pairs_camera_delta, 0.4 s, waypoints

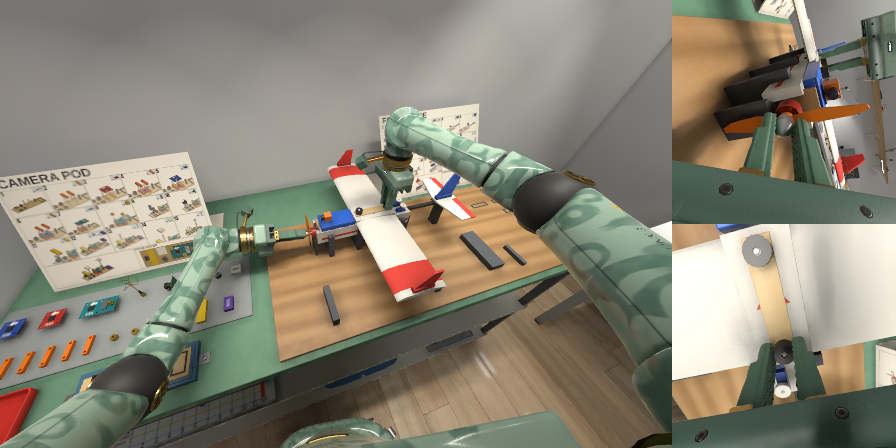R 143 -60 632, -1 69 72, -31 -69 66, 18. L -96 29 614, 93 -8 36, 33 -26 -91, 17. Base. Head -8 46. Camera 563, 0 -69 -72

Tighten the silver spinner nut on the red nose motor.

R: position x=+1 y=+2 z=+3 rotation rx=-0.1 ry=+0.0 rz=-0.2 grip=-6 | L: position x=+1 y=+0 z=+1 rotation rx=+47.2 ry=-4.1 rz=+18.8 grip=-6 | base forward=+0 left=+0 turn_left=+0.0
